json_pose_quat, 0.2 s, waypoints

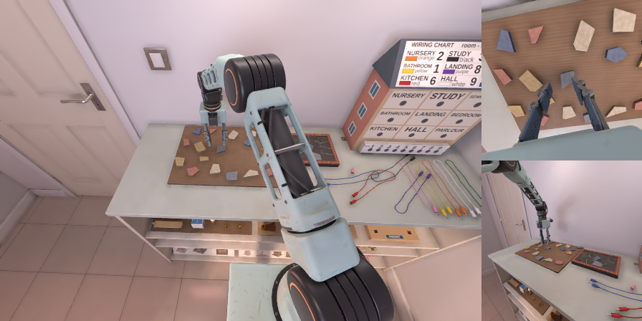R 610 260 70, -2 0 -100, 9 -100 -1, 50. Base. Camera -5 137 707, 62 2 -78, 3 -100 0
{"arm": {"position": [0.610, 0.260, 0.070], "rotation": [0.002, -0.999, -0.045, 0.008], "gripper": 0.050}, "base": [0.000, 0.000, 0.000]}

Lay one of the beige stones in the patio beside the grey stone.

{"arm": {"position": [0.608, 0.312, 0.062], "rotation": [0.005, -0.981, -0.192, 0.008]}}
